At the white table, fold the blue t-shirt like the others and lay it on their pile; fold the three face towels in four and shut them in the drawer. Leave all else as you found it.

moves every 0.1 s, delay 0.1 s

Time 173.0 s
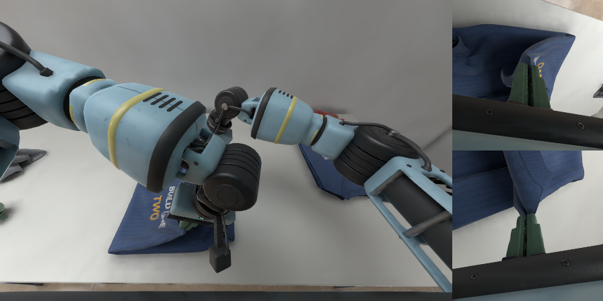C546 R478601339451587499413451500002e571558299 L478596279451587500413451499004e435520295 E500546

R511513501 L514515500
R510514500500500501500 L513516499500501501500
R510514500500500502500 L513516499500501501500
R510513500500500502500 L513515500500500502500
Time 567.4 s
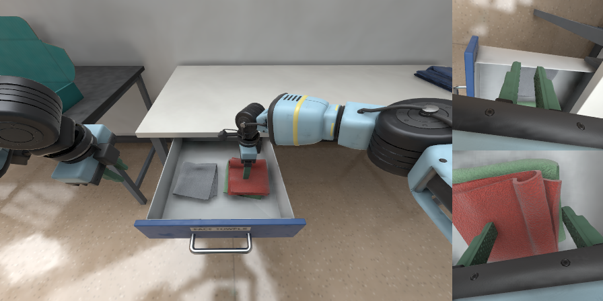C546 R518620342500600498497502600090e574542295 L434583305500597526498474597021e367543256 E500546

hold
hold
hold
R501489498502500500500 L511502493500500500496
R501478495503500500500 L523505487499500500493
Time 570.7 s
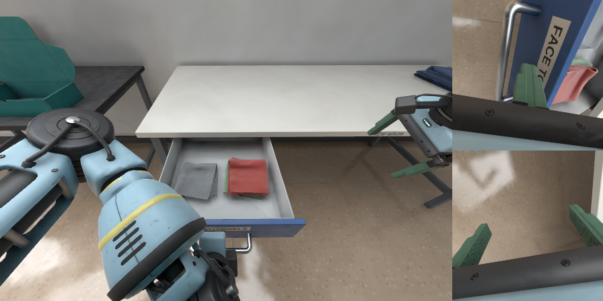C546 R599572316499597526498474597109e642532239 L494614277499582557498443582000e440546295 E500546

L499500504
L500500508
L500500510501500500500
L500500509
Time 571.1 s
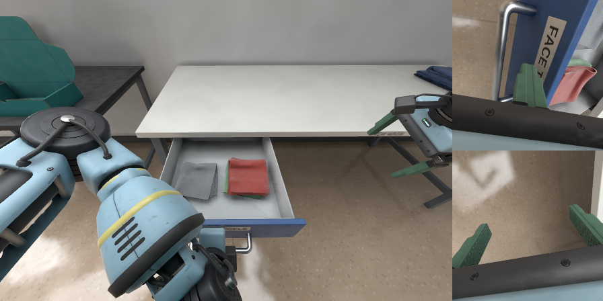C546 R599572316500597526498474597109e642532239 L493614279499582557498443582000e438546295 E500546

L499500509501500500500
L500500509501500500500
L500500512
L500500514502500500500
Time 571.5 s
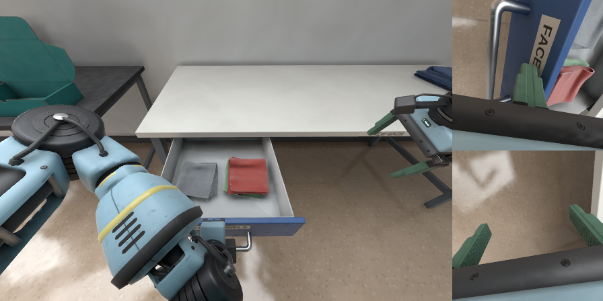C546 R599572316500597526498474597109e642532240 L493614283499581558499442581000e435545295 E500546

L500500516
L500500515502500500500
L500500515502500500500
L500500515502500500500
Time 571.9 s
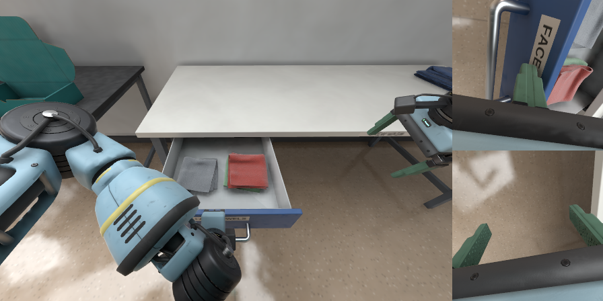C546 R599572316500597526498474597109e642532240 L493614288499580560499440580000e433544295 E500546

L500499519502500500500e493493500
L500499523e493492499
L500499525502499500500e493495499
L501499525e494496499
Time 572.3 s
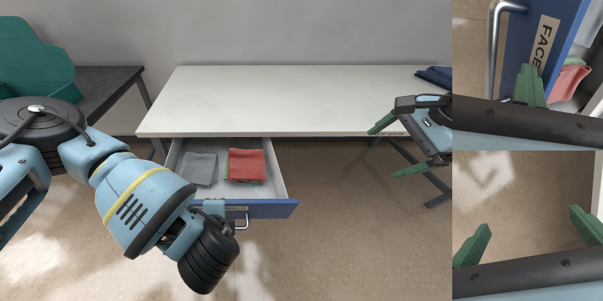C546 R599572316500597526498474597109e642532240 L493614296499579562499438579000e431541295 E500546

L501499524502500500500e494497499
L501499524e495497499
L501499524502500499500e495497499
L501499524502500499500e496498499
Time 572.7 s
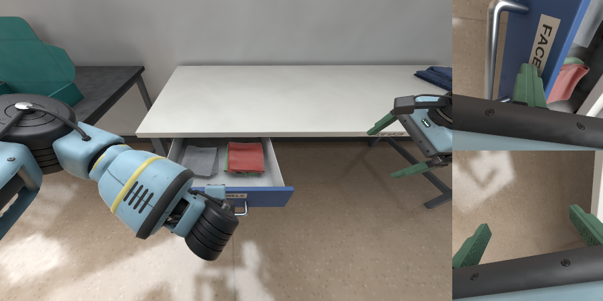C546 R599572316500597526498474597109e642532240 L493614306498578563499437578000e428540294 E500546

L500499525502500500500e497498499
L500499525502500500500e498497499
L500499524502500500500
L501499524502500500500
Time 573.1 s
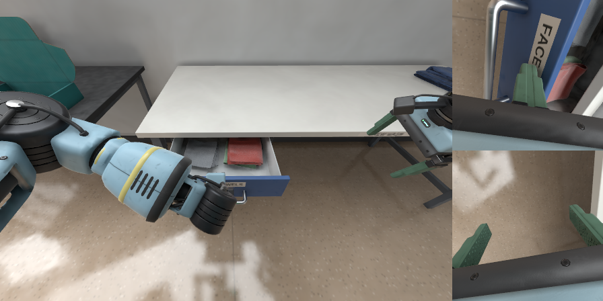C546 R599573317500597526498474597109e642532240 L493614317498576565498435576000e426539294 E500546

L501500524502500500500
L501500524502500500500
L501500524502500500500
L501500524502500499500
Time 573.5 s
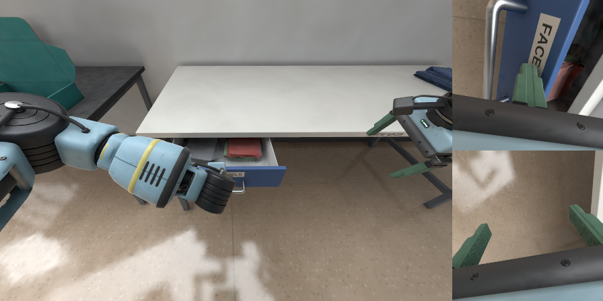C546 R599573316500597526498474597109e642532240 L493615327498575566499434575000e425540294 E500546

L501499524502501499500e499498500
L500499523502501500500e501498500
L500499523502500500500e504501501
L500499524e504502501
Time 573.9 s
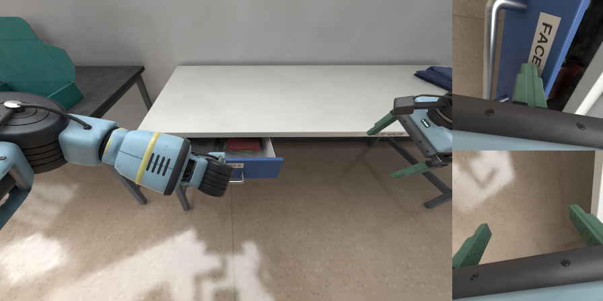C546 R599572316500597526498474597109e642532240 L493614338499573568499432573000e425539294 E500546

L500500524502500500500e504502501
L500499524e503500500
L500500524502500500500
L500500523502500500500
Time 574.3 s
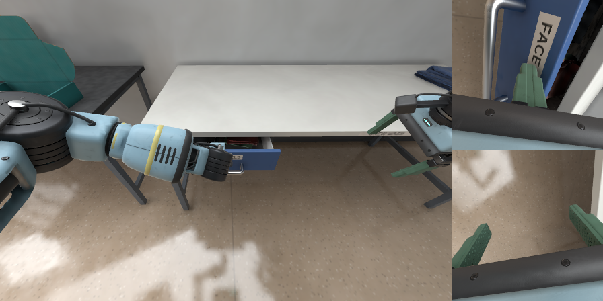C546 R599572316500597526498474597109e642532240 L493614347499572569499431572000e426540294 E500546

L500500519
L501500516
L501500514
L501500514
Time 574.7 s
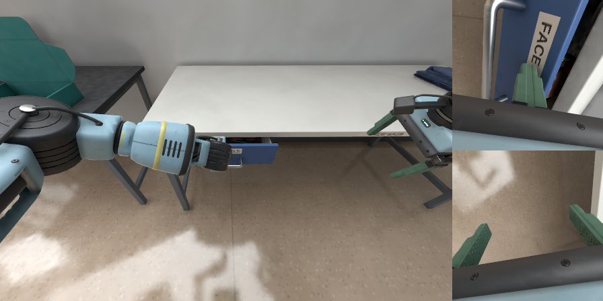C546 R599573316500597526498474597109e642532240 L493614355499571570499430571000e428541294 E500546

L500500514
L501500514
L501500511
L501500508
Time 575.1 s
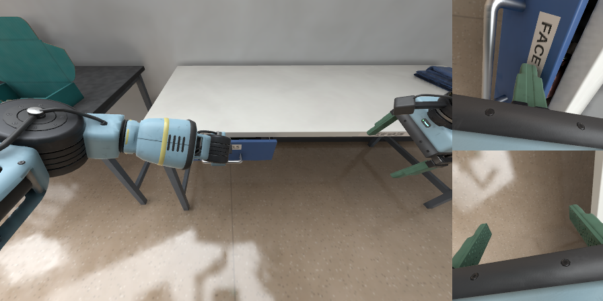C546 R599573316500597526498474597109e642532240 L493614360498571570499430571000e429542295 E500546

L501500507
L501500507
L501500507e503497500
L501500506
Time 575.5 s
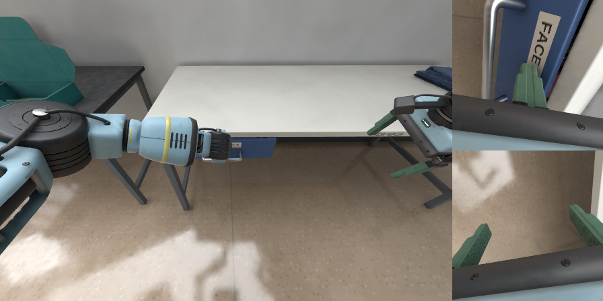C546 R599573316500597526498474597109e642532240 L493614363499571570499430571000e430543295 E500546

L501500505
hold
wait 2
L500500502
L500500504
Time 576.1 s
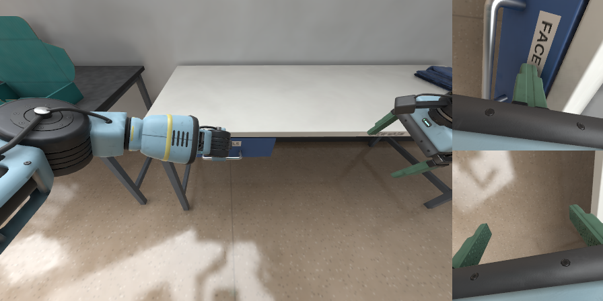C546 R599572316500597526498474597109e642532240 L493614364499571570499430571000e431542295 E500546

L500500504
hold
hold
hold
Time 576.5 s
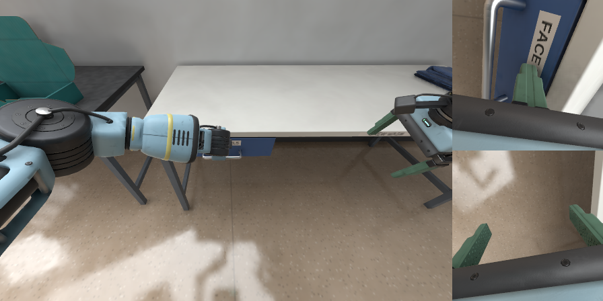C546 R599572316500597526498474597109e642532240 L493614366499571570499430571000e432542295 E500546

L500500502
L500500504
hold
L500500502
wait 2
L500500504
L500500506
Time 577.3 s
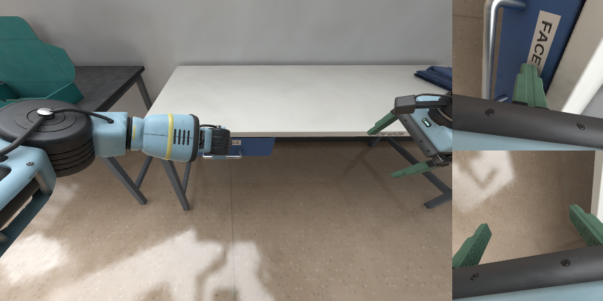C546 R599572316500597526498474597109e642532240 L493614366499571570499430571000e432543295 E500546

hold
hold
hold
L500498500
L499496494
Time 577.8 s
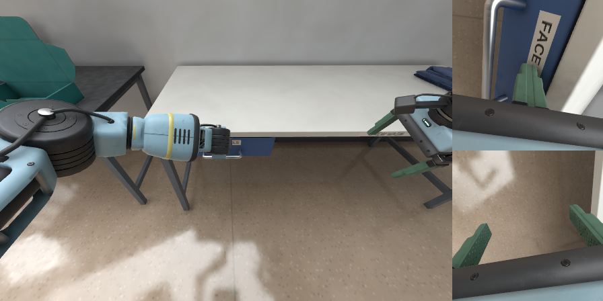C546 R599572316500597526498474597109e642532240 L493614367499572570499430572000e432543295 E500546

L499496489500500500500
L499497486499500500500
L500497486
L498496486499500500511
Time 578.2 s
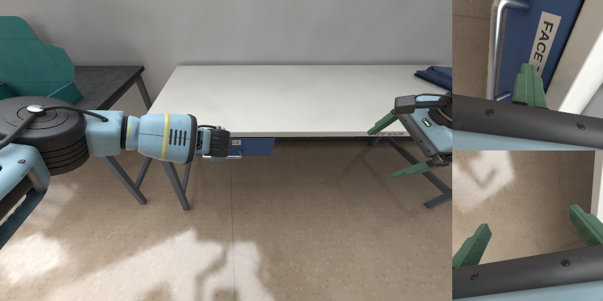C546 R599572316500597526498474597109e642532240 L493612362499572570499430572000e430541295 E500546

L491491483497500500500
L484487480495500500522e480481496
L479485479494500500500
L479485479494500500511
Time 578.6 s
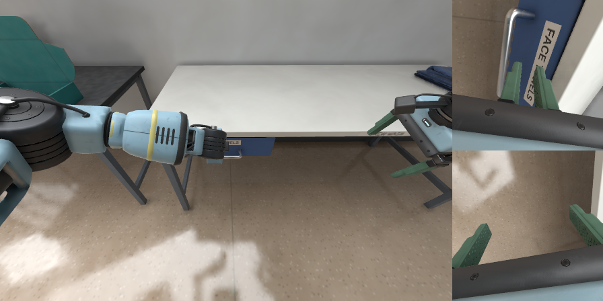C546 R599572316500597526498474597109e642532239 L489609355499574567499433574023e424536293 E500546

L480485479494500500500
L480486479494500500511
L479486479494500500500
L480485480494499500511
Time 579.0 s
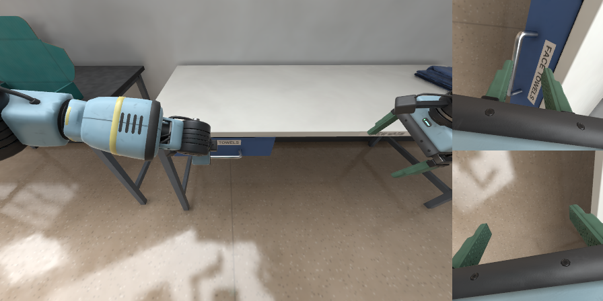C546 R599572316500597526498474597109e642532239 L480602346499580561499439580045e413530290 E500546

L480485479494500500500
L479485479494500500507
L471486479494500500500e473486483
L465486480494500500508
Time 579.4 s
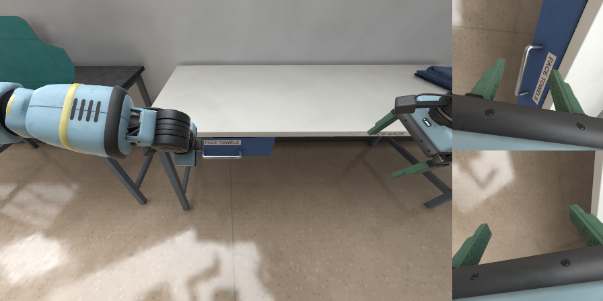C546 R599572316500597526498474597109e642532239 L472596337499584554498446584063e402525285 E500546

L462486480494500500500
L462487480494500501508
L462486480494500501500
L462486480494500500508
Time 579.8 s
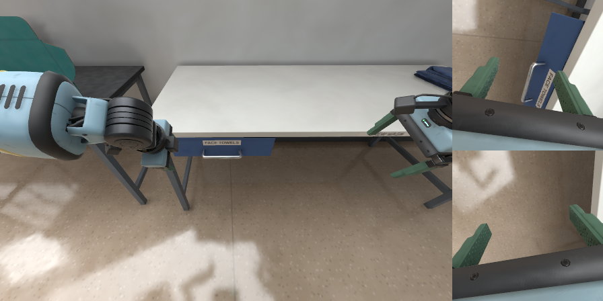C546 R599572316500597526498474597109e642532239 L456590328499589547499453589079e388521275 E500546

L462486480494499500500
L461486480494499500508
L462486480494500500500e472509467
L462486480494500500508e475514468
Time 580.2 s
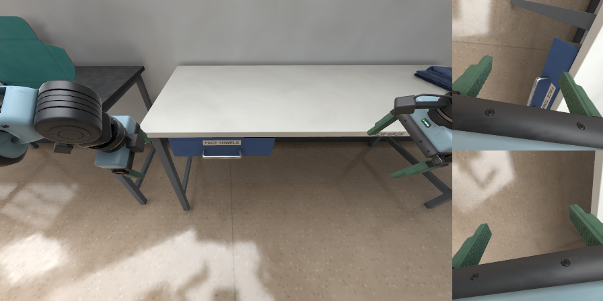C546 R599572316500597526498474597109e642532239 L438583318500593538498462593095e371523257 E500546

L462486480494500500500e476519468
L462486480494500500507e479518468
L461486480494500500500e482513467
L464487481494500501500e486510471
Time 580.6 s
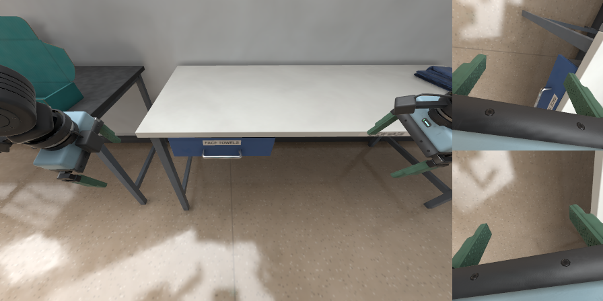C546 R599572316500597526498474597109e642532239 L424577310500595531498469595110e363529246 E500546

L478492488
L492497496
hold
hold
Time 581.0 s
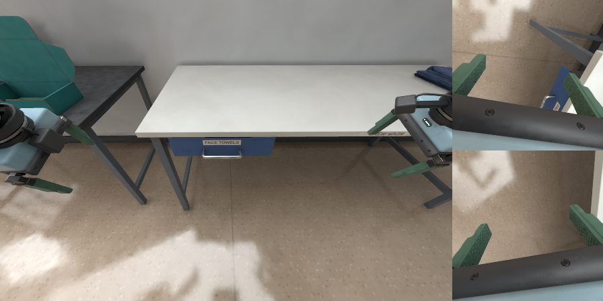C546 R599572316500597526498474597109e642532239 L414573305500597526499474597110e360532238 E500546

hold
hold
E492493
E468473
E435445
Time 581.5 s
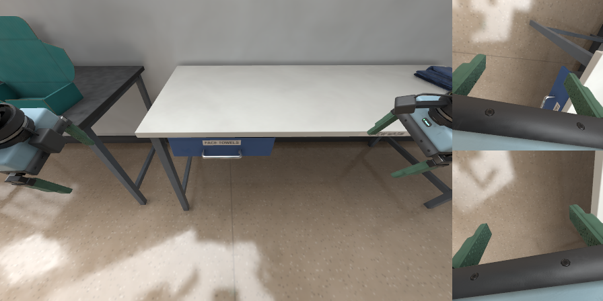C546 R598572317499597526497474597109e642532240 L414574304499597526498474597110e360532237 E500545

E404418
E385402
E384401
E402416
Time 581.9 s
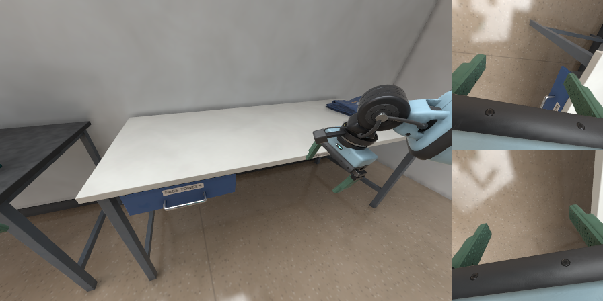C526 R556580346489597524460474588109e626540292 L391581262489597523460474588110e367539179 E477526

E435445
hold
hold
hold
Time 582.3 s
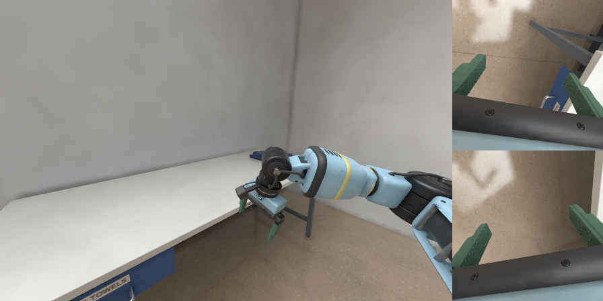C513 R521586356483597520437474574109e603545324 L385587231483597519438474574110e385545145 E461512

hold
hold
hold
R511508497
R522515493
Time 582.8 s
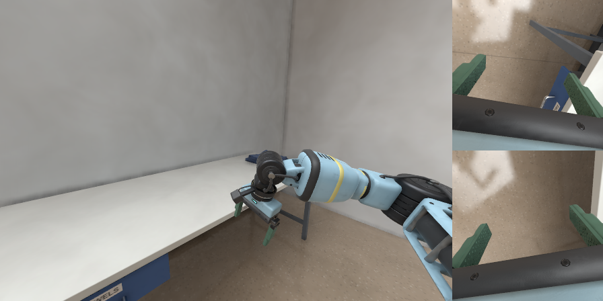C512 R521587356483597520436474573109e604546325 L385587229483597519437474573110e387545143 E460512

R526519491
R526518492
R526519492
R525519492
